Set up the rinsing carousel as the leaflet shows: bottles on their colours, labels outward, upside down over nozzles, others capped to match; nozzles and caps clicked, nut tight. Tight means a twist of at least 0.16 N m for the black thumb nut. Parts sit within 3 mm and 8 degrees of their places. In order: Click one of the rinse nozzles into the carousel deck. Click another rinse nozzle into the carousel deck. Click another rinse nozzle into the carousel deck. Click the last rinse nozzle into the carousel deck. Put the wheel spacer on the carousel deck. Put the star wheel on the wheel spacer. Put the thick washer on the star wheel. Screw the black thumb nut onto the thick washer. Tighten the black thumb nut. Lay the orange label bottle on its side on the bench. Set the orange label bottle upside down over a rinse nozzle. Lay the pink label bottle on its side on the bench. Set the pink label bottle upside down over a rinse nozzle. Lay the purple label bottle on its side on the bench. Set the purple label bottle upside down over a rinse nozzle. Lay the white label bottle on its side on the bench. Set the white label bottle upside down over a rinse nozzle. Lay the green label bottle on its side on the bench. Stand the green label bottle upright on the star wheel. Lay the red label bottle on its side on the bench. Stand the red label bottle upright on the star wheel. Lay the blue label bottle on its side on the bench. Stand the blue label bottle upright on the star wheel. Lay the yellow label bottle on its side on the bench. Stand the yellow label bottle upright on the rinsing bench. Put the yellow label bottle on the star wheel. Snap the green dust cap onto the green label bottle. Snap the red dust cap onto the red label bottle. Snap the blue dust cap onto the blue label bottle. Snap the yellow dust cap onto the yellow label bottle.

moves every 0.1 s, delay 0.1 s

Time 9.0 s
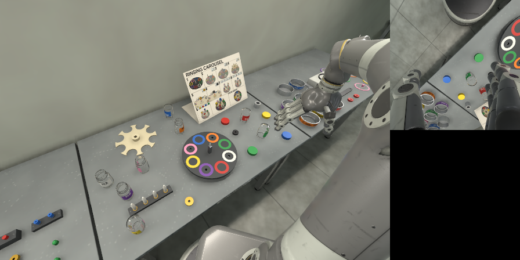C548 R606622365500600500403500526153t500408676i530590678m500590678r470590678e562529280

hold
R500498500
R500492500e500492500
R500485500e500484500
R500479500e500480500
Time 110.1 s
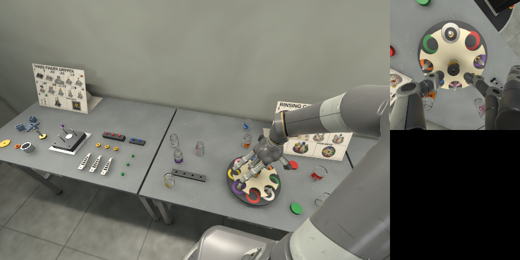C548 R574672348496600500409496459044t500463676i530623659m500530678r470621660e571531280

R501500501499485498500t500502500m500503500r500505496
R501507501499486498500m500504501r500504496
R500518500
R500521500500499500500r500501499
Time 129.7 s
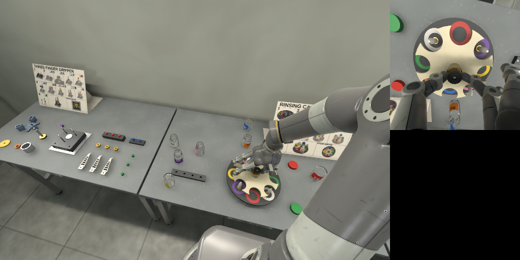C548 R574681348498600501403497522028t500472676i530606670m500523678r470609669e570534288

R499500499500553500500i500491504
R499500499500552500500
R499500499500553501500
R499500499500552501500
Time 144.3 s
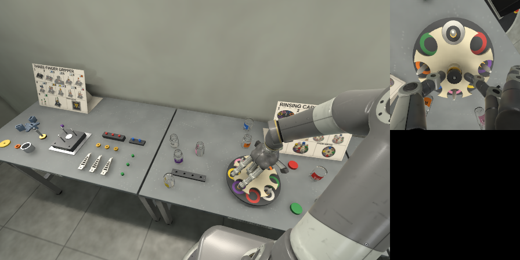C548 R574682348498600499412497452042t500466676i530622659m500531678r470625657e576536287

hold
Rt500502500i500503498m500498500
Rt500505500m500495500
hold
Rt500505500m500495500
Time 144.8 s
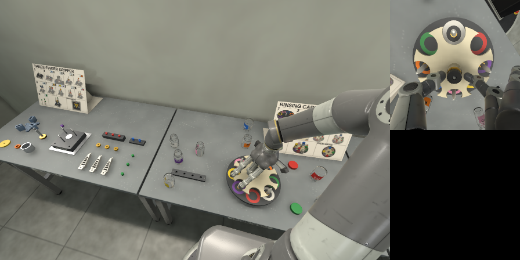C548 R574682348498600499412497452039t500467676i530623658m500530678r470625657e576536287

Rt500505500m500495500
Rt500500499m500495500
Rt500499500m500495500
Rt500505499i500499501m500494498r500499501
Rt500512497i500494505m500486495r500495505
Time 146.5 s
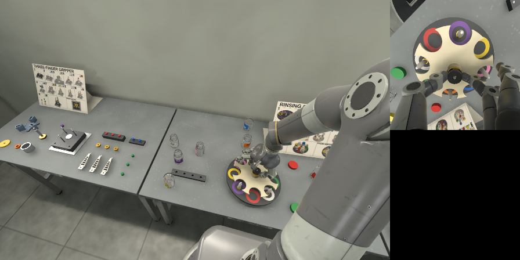C548 R574682348499600503447497585027t500473676i530598675m500523678r470608671e564533289

R499499499500552500500
R499500499500552500500i500498501r500496502
R499500499500552500500r500494503
R499499499500552500500
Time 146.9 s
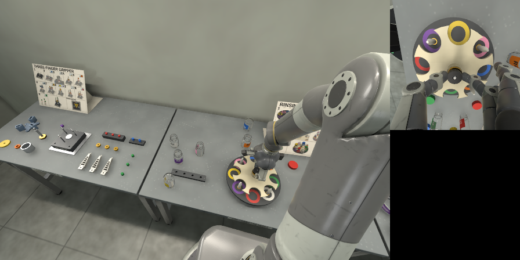C548 R574682348501600503526497597027t500473676i530595676m500523678r470604672e558533291

R499499499500553500500r500495502
R499500500500554500500r500495502
R499500500500554500500
R499499500500554500500r500497501
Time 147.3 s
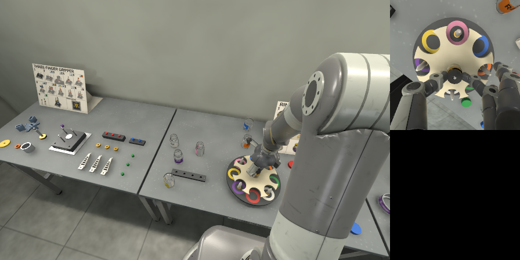C548 R574682348503600501589497546027t500473676i530595676m500523678r470597675e551533293

R499499500500555500500
R499500500500555500500
R499500500500555500500
R499499500500555500500
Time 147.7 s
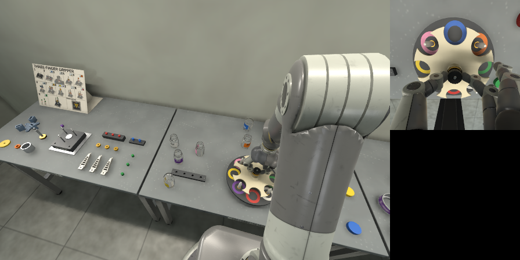C548 R574682348502600499593497464027t500473676i530595676m500523678r470595676e544534296

R499500500500555500500
R500500500500555500500
R503500502500554499500
R502500501500549500500t500514495m500478491
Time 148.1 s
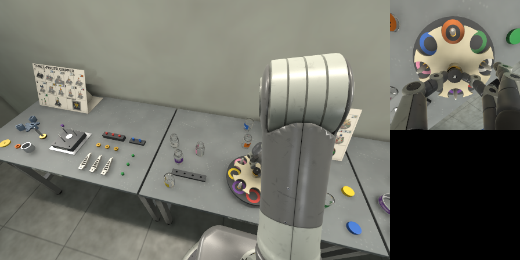C548 R574682348501600497535497406027t500473676i530595676m500524678r470595676e537536299

R502500500500538499500m500477491
R503500500500520500500t500515495m500476490
R501500500500506500500t500513496m500478492
Rt500515495m500476490
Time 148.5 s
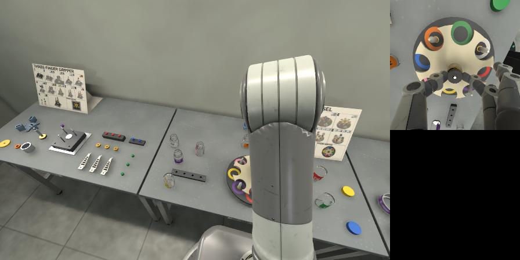C548 R574682348499600497490497401027t500473676i530595676m500524678r470595676e531539301

hold
Rt500509497m500485495
Rt500502500m500497500
Rt500499500m500501500
Rt500497500m500502500
Rt500496500m500503500
Rt500494500i500505497m500507500r500505498
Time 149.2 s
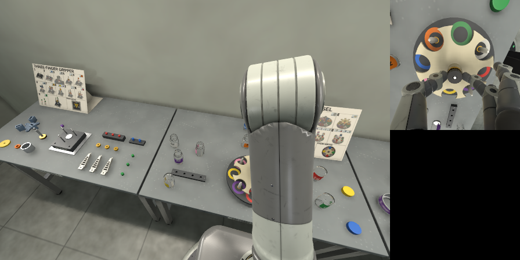C548 R574682348500600497490497401032t500471676i530595676m500526679r470595676e531539301

Rt500486500i500517491m500515500r500517491
Rt500483500i500523486m500518500r500520489
Rr500519488
Rt500492500i500513490r500515489
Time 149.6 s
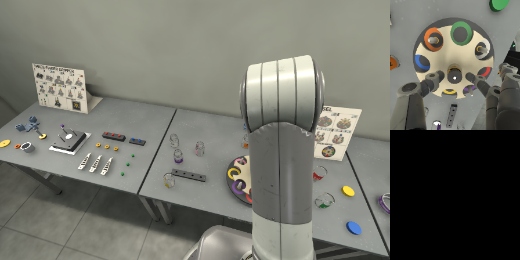C548 R574682348500600497490497401055t500460676i530609669m500538679r470608669e531539301

Ri500509493r500510492
Ri500507495
R500495500500499499500r500503497
R500483501500497498500i500501499
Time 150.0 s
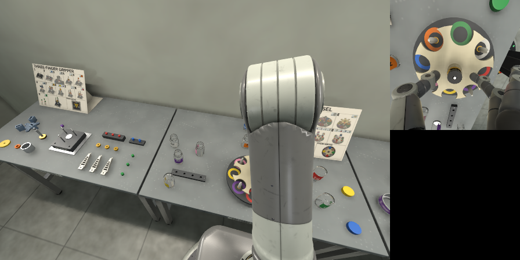C548 R574682348500600497490497401070t500453676i530623658m500546679r470623659e531539301

R499475507500491495500
R498479519500482490500r500501499
R498488530501475486500i500502498
R498497536502470483500
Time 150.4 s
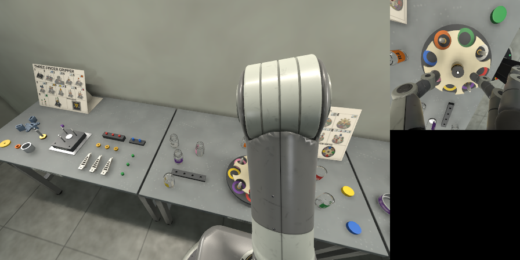C548 R574674352508600499505498400070t500453676i530623659m500546679r470624657e527536296

R498501537505468482500
R498504538508468483500i500503497
R499505537510468484500
R500506535511470486500
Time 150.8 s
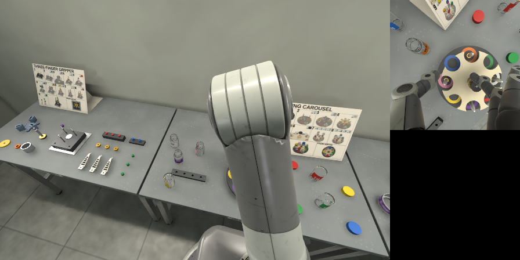C548 R574673369531594515549497413070t500453676i530622659m500546679r470624657e518539297

R500505532512472488500
R501506529513474490500
R501506528513475492500
R502507526513477494500e520506518
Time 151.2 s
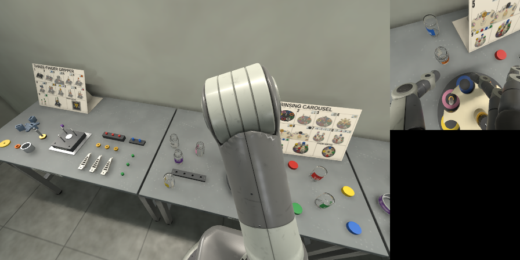C548 R574675384535583544581497442070t500453676i530622659m500546679r470624657e518542300

R501509523511480496500
R500513514508486498500
R501513508505492499500
R500509503503496500500
